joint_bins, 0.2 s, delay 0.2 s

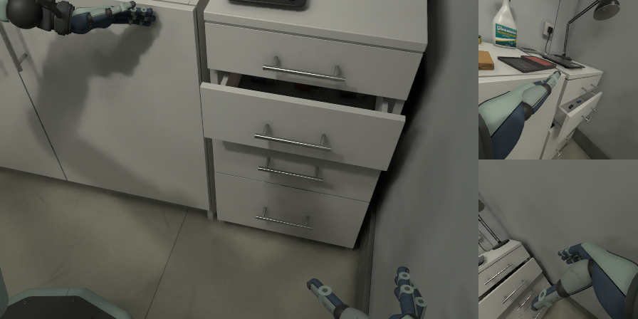R joints 145 104 56 118 41 -10 -13, 478 -326 335, 34 88 -33, 92 -39 -7, 81, tips 13 -10 103, 18 89 104, 3 90 105, -11 90 102. L joints 137 112 48 120 31 -7 -33, 464 337 248, 38 -83 -42, -92 -39 -5, 30, tips 57 -79 66, 22 -120 83, 3 -124 90, -14 -118 86. Torso joints 463. Camera 249 -457 805, 33 56 -76, 86 -51 0

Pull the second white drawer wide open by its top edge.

128 128 128 128 128 128 128 255 128 128 128 128 128 128 128 128 128 128 128 128 128 128 128 128 128 128 128 0 129 130 130 127 155 130 128 156 135 130 150 136 128
